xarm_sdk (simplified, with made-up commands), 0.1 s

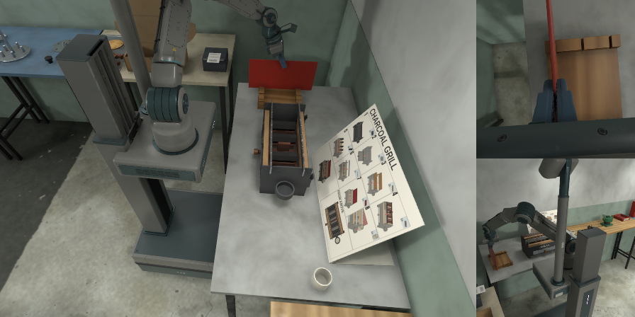R 436 452 151, 42 2 -91, 4 -100 0, 3. Base. Camera 373 -680 857, -8 63 -77, 99 12 0
arm.set_servo_cartesian([435.7, 452.0, 150.8, 180.0, -24.8, 2.2])
arm.set_gripper_position(22)
base.move(0.0, 0.0, 0.0)

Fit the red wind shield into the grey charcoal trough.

arm.set_servo_cartesian([434.6, 451.3, 167.6, 180.2, -24.9, 2.2])
arm.set_gripper_position(0)
base.move(-0.2, 0.0, 0.0)
